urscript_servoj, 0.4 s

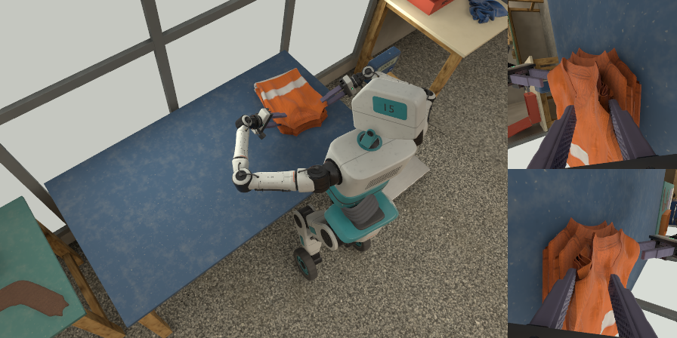R joints 61 57 -64 92 -51 60 -158, 496 -128 85, 7 87 -49, 7 49 87, 47. L joints 63 57 -67 91 -49 60 -159, 501 130 86, 7 -87 -50, -7 49 -87, 47. Torso joints 273. Base. Camera -464 851 1684, 42 -25 -87, -47 -88 3
servoj([1.0563, 1.0000, -1.1255, 1.6129, -0.8847, 1.0440, -2.7535]) # right
rq_move(162) # right
servoj([1.1009, 0.9983, -1.1750, 1.5907, -0.8587, 1.0420, -2.7741]) # left
rq_move(161) # left
set_torso([0.273])
set_base([0.000, 0.000, 0.0000])

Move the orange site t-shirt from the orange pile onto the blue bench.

servoj([1.0599, 0.9992, -1.1248, 1.6166, -0.8868, 1.0435, -2.7471]) # right
rq_move(172) # right
servoj([1.1046, 0.9976, -1.1744, 1.5947, -0.8610, 1.0410, -2.7667]) # left
rq_move(171) # left
